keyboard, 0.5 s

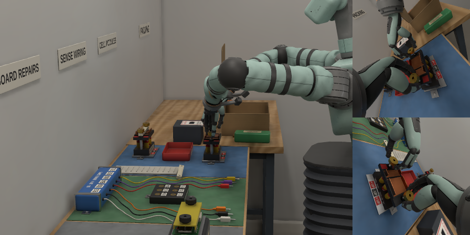R 130 483 2101, 1 100 1, -94 1 -33, 25, tips 11 21 104, 21 59 106, 5 58 105. L 113 482 1995, -1 100 -1, 24 0 -97, 26, tips 13 -21 104, 20 -60 106, 5 -59 105. Base. Camera 588, 0 21 98, 100 2 0

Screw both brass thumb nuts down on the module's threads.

R> a1 q58 x1 thumb 1 5 0 index 0 -5 0 middle 0 -3 0 L> d1 w2 i1 q58 x1 thumb 0 -4 0 index 0 7 -1 middle 1 4 -1
